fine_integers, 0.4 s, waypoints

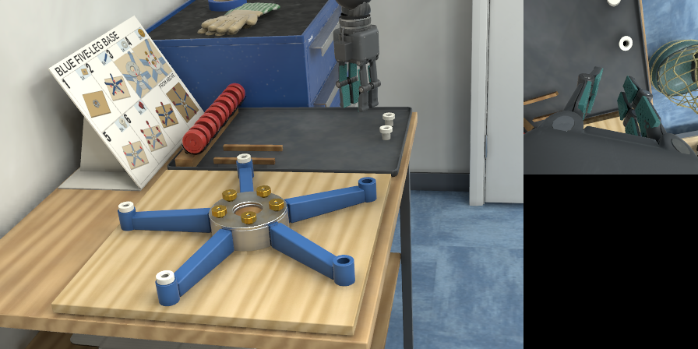R 565 -453 119, 0 1 -100, -77 64 1, 38. Base. Camera 481 1058 657, 18 -89 -42, -98 -15 -10
56515,-45345,11876,-13284,28402,177,3775,0,0,0

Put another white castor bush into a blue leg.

51102,-57385,7936,-14316,28029,87,3776,4,1,3
